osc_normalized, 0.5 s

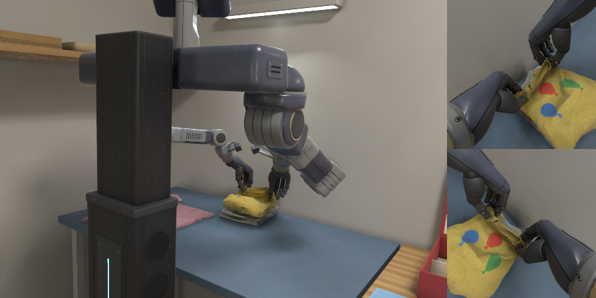R 613 101 93, -11 14 -98, 91 40 -5, 2, tips 17 43 122, 21 60 126, 4 60 125, -13 54 121, -28 56 109. L 602 218 94, -10 -14 -98, -94 33 5, 0, tips 16 -47 121, 16 -62 126, 4 -59 125, -12 -54 122, -28 -55 109. Base. Camera -599 -613 484, 78 61 -16, 62 -78 4

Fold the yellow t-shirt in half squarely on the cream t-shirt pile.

[0.024, 0.008, -0.030, -0.001, 0.006, 0.000, 1.00, 0.003, 0.009, -0.002, 0.000, 0.000, 0.000, 0.000, 0.000, 0.000, 0.000, 0.000, 0.000, 0.000, 0.000, 0.000, 0.025, 0.001, -0.035, 0.008, 0.012, 0.000, 1.00, 0.000, 0.000, 0.000, 0.000, 0.000, 0.000, 0.000, 0.000, 0.000, 0.000, 0.000, 0.000, 0.000, 0.000, 0.000, 0.000, 0.000, 0.000]
